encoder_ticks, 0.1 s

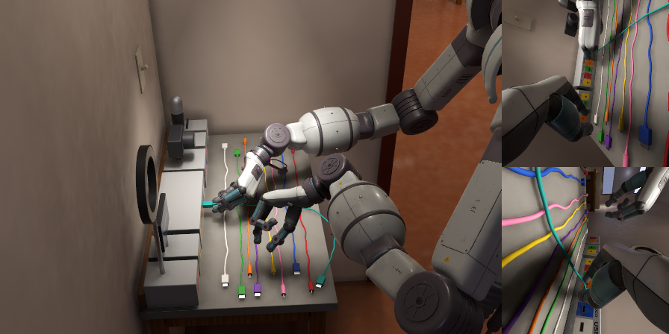R joints 29 21 -33 84 81 -37 -120, 730 4 39, 80 28 -54, -25 96 14, 8, tips 21 38 153, 23 77 155, 9 55 90. L joints 35 47 -63 124 -10 -82 31, 554 202 101, 33 55 -77, -90 44 -7, 8, tips 21 -38 153, 23 -78 155, 9 -54 93. Torso joints 563. Base. Camera 327 1274 1084, 19 -80 -57, -98 -21 -4
2375,2285,1670,3006,2965,1629,680,8,21,38,153,23,77,155,9,55,90,2450,2583,1326,3458,1936,1119,2404,8,21,-38,153,23,-78,155,9,-54,93,563,0,0,2048

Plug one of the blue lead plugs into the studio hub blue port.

2370,2290,1671,3016,2962,1630,686,7,21,39,153,24,78,155,9,55,91,2451,2583,1327,3459,1936,1119,2404,8,21,-39,153,23,-77,154,9,-54,93,563,0,0,2048
